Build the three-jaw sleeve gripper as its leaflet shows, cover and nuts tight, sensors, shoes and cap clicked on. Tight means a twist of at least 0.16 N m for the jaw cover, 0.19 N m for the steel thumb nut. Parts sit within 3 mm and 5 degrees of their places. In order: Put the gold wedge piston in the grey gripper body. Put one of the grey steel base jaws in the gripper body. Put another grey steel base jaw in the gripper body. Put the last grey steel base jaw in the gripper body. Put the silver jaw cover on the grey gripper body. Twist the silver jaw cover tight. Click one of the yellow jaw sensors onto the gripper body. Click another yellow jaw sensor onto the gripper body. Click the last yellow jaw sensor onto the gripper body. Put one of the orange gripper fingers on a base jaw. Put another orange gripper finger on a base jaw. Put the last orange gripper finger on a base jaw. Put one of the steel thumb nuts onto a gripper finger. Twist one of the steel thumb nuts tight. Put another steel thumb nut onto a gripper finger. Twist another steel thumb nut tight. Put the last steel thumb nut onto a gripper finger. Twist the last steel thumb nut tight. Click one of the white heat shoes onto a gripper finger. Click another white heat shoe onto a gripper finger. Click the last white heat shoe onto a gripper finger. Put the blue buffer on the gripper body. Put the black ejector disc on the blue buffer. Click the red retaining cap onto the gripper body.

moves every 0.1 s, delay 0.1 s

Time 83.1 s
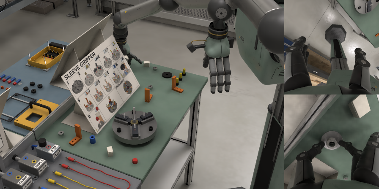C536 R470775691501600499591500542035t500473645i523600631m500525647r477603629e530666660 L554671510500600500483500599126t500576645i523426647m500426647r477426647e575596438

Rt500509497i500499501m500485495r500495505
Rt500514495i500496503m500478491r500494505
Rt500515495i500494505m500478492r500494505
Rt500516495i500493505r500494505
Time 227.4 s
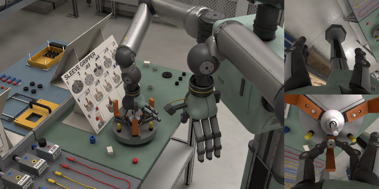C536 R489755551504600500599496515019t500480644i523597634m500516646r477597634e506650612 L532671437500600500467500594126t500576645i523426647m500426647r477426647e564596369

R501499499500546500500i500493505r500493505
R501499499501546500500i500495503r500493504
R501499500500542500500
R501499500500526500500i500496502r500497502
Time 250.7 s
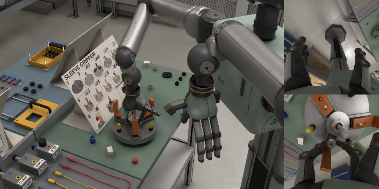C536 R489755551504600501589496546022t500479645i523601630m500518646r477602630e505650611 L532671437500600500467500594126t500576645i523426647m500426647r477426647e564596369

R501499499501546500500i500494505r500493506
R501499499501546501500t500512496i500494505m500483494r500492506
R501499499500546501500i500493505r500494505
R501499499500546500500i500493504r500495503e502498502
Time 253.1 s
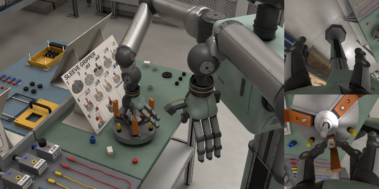C536 R489755550504600499598496480019t500480644i523593637m500517645r477594637e507650613 L532671437500600500467500594126t500576645i523426647m500426647r477426647e564596369

R501499500500543500500i500494504r500498501
R501499500501527501500i500493504
R501499499
R501499499500501500500
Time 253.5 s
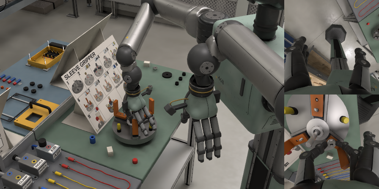C536 R489755551503600497571496430019t500481644i523586642m500517646r477585643e509651614 L532671437500600500467500594126t500576645i523426647m500426647r477426647e564596369

Ri500497501
Ri500497501
Rt500508497m500487495r500504498
R501499499500501500500t500503499i500501500m500496499r500501499
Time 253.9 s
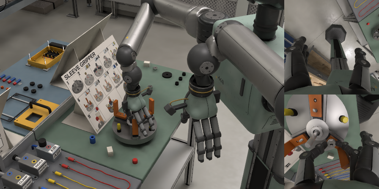C536 R489755550503600497570496429019t500481644i523579644m500517646r477584643e509651614 L532671437500600500467500594126t500576645i523426647m500426647r477426647e564596369

R501499499500498500500t500499500i500502499m500501500r500499500
R501499500500482500500i500502499r500499501
R501499500500464500500t500499500m500501500
R501499500500455500500t500499500e493497495
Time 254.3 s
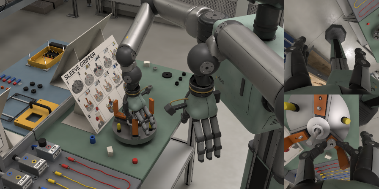C536 R489755551504600497582495443022t500479644i523581644m500519646r477585643e508651614 L532671437500600500467500594126t500576645i523426647m500426647r477426647e564596369

R501499499500454500500t500496500i500504498m500503500r500502499
R501499499500454500500t500493500i500510495m500506500r500508495
R502499500500455500500t500500501i500521486m500502501r500517487
R502499500500455500500t500500501m500499500
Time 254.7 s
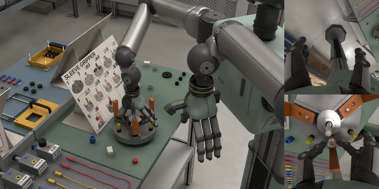C536 R489755550504600500599496509030t500475644i523589640m500523646r477589640e506650612 L532671437500600500467500594126t500576645i523426647m500426647r477426647e564596369

R502499500500458500500t500505499i500509493m500492498r500510492
R501499500500473500500t500501500i500504496m500499500r500506495
R501499500500493500500t500504500m500498501
R501499499500517500500t500503500i500501499m500498500e498497499
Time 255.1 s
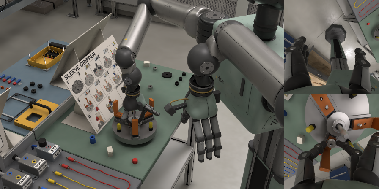C536 R489755551504600502583496555024t500477645i523601631m500519646r477601630e505650611 L532671437500600500467500594126t500576645i523426647m500426647r477426647e564596369

R501499499500536500500t500508498i500499500m500489497r500498502
R501499500500544501500t500499500i500503497m500498500r500500499
R502500500500547501500t500504499i500503498m500494498r500499500
R501499499500547500500t500509497i500501499m500487495r500498502
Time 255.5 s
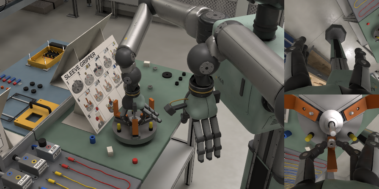C536 R489755551504600500600496505022t500479645i523598633m500519646r477600631e506650612 L532671437500600500467500594126t500576645i523426647m500426647r477426647e564596369

R501499499500546500500t500513495i500497503m500481492r500496503
R501499500501545500500i500494505m500482493r500495504
R501499500501542500500t500512496i500494505r500494505e500498501
R501499499500527500500i500493505r500493505
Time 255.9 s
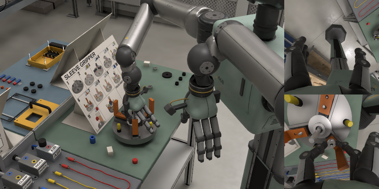C536 R489755550504600498580496441018t500481644i523596635m500517646r477595636e508651613 L532671437500600500467500594126t500576645i523426647m500426647r477426647e564596369

Rr500495503
Ri500496502
Ri500496502r500501499
Rt500509497m500487495r500503498
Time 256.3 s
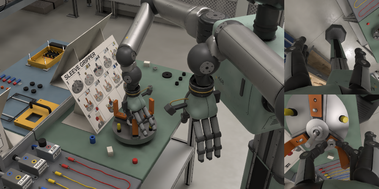C536 R489755550504600497570495429018t500481644i523588640m500517646r477585643e508650614 L532671437500600500467500594126t500576645i523426647m500426647r477426647e565596369

R501499500500501501500t500503499i500501500m500495499r500502499
R501499500500498501500t500499500i500503499m500501500
R501499499500482500500
R501499499500464500500t500499500
R501499500500456500500t500499500m500500499
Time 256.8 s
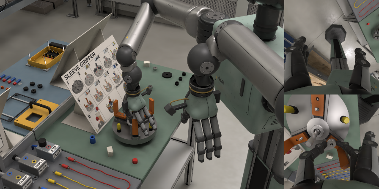C536 R489755550503600497574496432021t500480645i523590639m500519646r477586642e508650614 L532671437500600500467500594126t500576645i523426647m500426647r477426647e565596369

R502499500500454500500t500497500i500502499m500502500r500501499
R502499500500455500500t500494500i500504497m500506500r500506496
R502499500500454500500t500501500i500513489m500501501r500516487e493496495
R501499499500454500500t500501500i500512490
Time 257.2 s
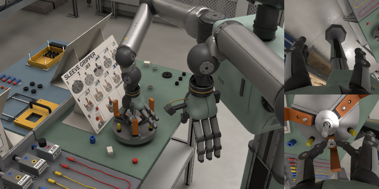C536 R489755551504600499600496500027t500477645i523591639m500521646r477586642e507651613 L532671437500600500467500594126t500576645i523426647m500426647r477426647e564596369

R500499499500458500500t500506499i500507494m500493499r500511491
R501499500500473500500t500501500i500504497m500499500r500507494
R501499500500493500500t500503500m500497500
R502499500500517500500t500503499i500500501m500494498
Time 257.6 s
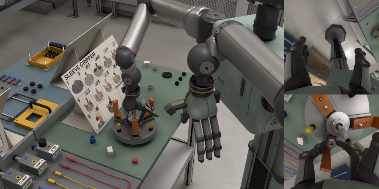C536 R489755550504600501584496555023t500479644i523601630m500519646r477598633e505650611 L532671437500600500467500594126t500576645i523426647m500426647r477426647e564596369

R502499500500537500500t500508497i500496503m500486495r500499500
R501499500501545501500t500512496i500493506m500482493r500495504
R501499499501546501500i500492506r500493505
R501499499500545500500t500512496i500494504r500495504
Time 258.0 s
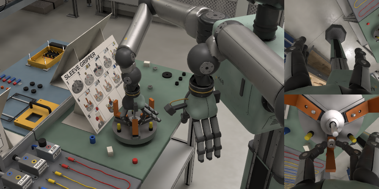C536 R489755551504600500597496522019t500480644i523599633m500517646r477598633e506650612 L532671437500600500467500594126t500576645i523426647m500426647r477426647e564596369

R501499499500545500500i500496503m500483494r500497502e502498503
R501499499500546500500
R501499499500544501500i500501499r500499500
R502499500500527500500m500482493r500498501
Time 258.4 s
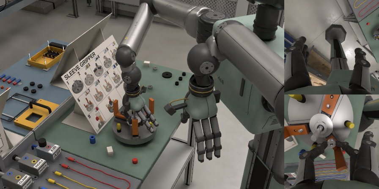C536 R489755550504600498585495448019t500481644i523589640m500517646r477590640e508650613 L532671437500600500467500594126t500576645i523426647m500426647r477426647e564596369

R503499501500510500500t500511496m500483493r500496503
Ri500497502m500484494r500494503
Rt500510497i500495503m500485494r500497502
Rt500507498i500497502m500488496r500501500
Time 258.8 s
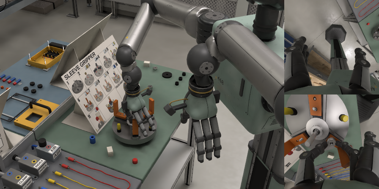C536 R489755550503600497570496429018t500481644i523589640m500517646r477586642e509650614 L532671437500600500467500594126t500576645i523426647m500426647r477426647e565596369

Rt500503499i500501499m500496499
R502499500501498500500t500500499i500503498m500501500
R502500500501483500500t500499500i500503498
R502500500500466500500m500501500r500502499
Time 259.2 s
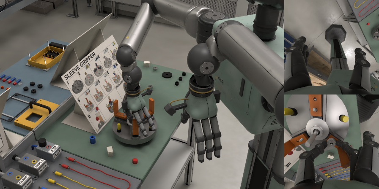C536 R489755550503600497571496429021t500480645i523587641m500518646r477586642e509650614 L532671437500600500467500594126t500576645i523426647m500426647r477426647e565596369

R502499500500459499500t500499500
R501499500500457499500t500498500m500502500e493498495
R501499499500457500500t500494500i500505497m500506500r500505496
R501499499500458500500t500494500i500509493m500506500r500506496
